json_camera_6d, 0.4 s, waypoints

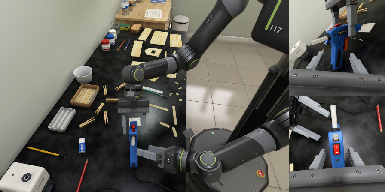R -39 129 682, 0 99 15, -100 1 -4, 58. L 7 188 628, -85 -7 52, 51 9 85, 68. Camera 642, 2 -72 -69
{"right": {"position": [-0.039, 0.129, 0.682], "rotation": [0.044, 0.152, -0.987, -0.999, 0.010, -0.043], "gripper": 0.058}, "left": {"position": [0.007, 0.188, 0.628], "rotation": [0.102, -0.994, 0.041, 0.512, 0.087, 0.855], "gripper": 0.068}}

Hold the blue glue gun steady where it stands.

{"right": {"position": [-0.039, 0.129, 0.682], "rotation": [0.043, 0.152, -0.988, -0.999, 0.012, -0.041], "gripper": 0.018}, "left": {"position": [0.007, 0.189, 0.628], "rotation": [0.101, -0.994, 0.041, 0.512, 0.087, 0.855], "gripper": 0.068}}
